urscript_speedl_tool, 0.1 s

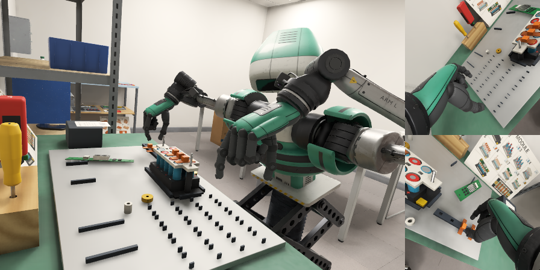R -136 237 865, 0 100 1, -85 1 -53, 13, tips 15 27 124, 15 67 125, 6 44 74, -10 40 66, -22 39 59. L 97 165 433, 0 100 -1, 98 0 21, 53, tips 16 -1 125, 15 -93 125, 6 -43 74, -10 -41 66, -22 -39 59. Base. Camera 313, 3 24 97, 99 -13 0

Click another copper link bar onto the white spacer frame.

speedl(in_tool([-0.003, 0.000, 0.039, 0.00, 0.00, 0.00]), a=5) # right
rq_move(220) # right
set_thumb([0.000, 0.000, 0.000]) # right
set_index([0.000, 0.000, 0.000]) # right
set_middle([0.000, 0.000, 0.000]) # right
set_ring([0.000, 0.000, 0.000]) # right
set_little([0.000, 0.000, 0.000]) # right
speedl(in_tool([0.000, 0.000, 0.000, 0.00, 0.00, 0.00]), a=5) # left
rq_move(113) # left
set_thumb([0.000, 0.000, 0.000]) # left
set_index([0.000, 0.000, 0.000]) # left
set_middle([0.000, 0.000, 0.000]) # left
set_ring([0.000, 0.000, 0.000]) # left
set_little([0.000, 0.000, 0.000]) # left
set_base([0.000, 0.000, 0.00])
